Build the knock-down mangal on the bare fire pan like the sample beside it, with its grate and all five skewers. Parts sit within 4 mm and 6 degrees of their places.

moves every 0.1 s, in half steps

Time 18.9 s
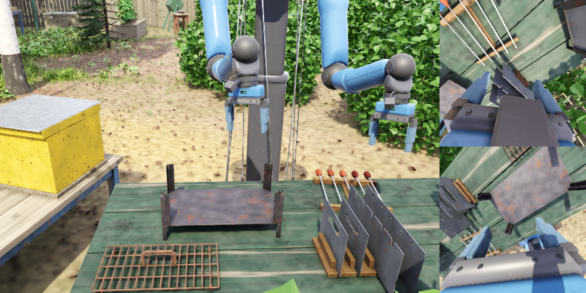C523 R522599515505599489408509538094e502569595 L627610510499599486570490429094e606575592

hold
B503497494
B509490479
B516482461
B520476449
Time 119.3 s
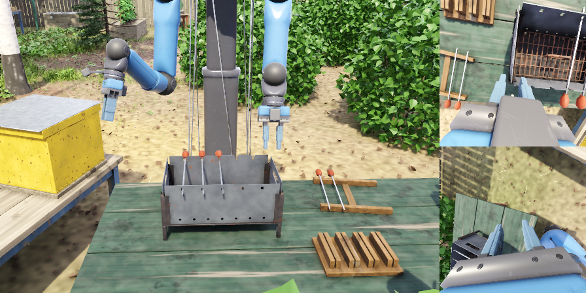C523 R408604551484592464454525585040e445593633 L543619528498594466400498502030e555590622

L611526542500504500500
L608540539501504498500
L603552534501504498500
L600558532499504497500
L599562534
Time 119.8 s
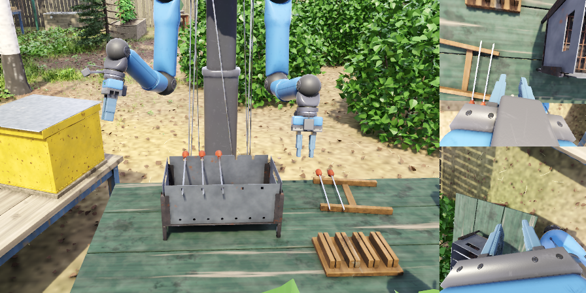C523 R408604551484592464454525585040e445593633 L575632539496594466400499507030e560593634

L601560535499502497500
L603556536499504497500
L599556534
L594558530501502498500
L576554521501502498500
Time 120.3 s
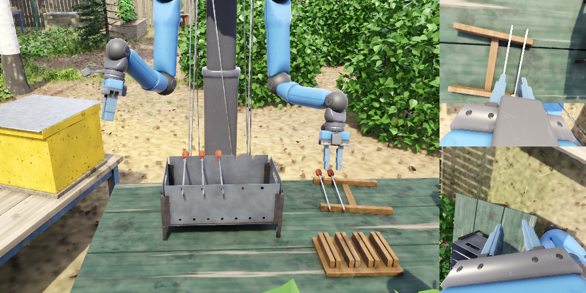C523 R408604551484592464454525585040e445593633 L602649548496594466400499510030e563593637

L545544508
L520528501
L505512498
hold
L500498500
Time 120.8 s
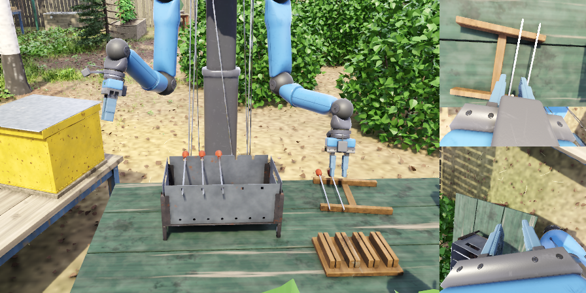C523 R408604551484592464454525585040e445593633 L606654548496594466401500510030e565593635

hold
hold
L498516495500502500500
L496532489498502499500
L495540487
L498542486
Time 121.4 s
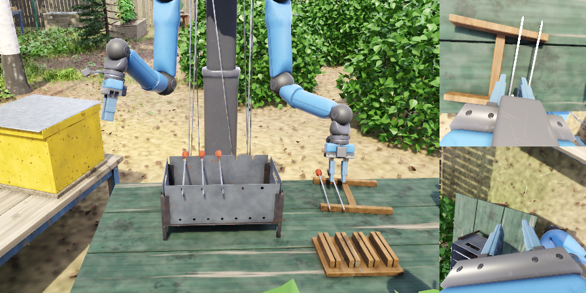C523 R408604551484592464454525585040e445593633 L605659547496594466401500511030e566593634

L498538486
L499532488
L499518493
hold
hold
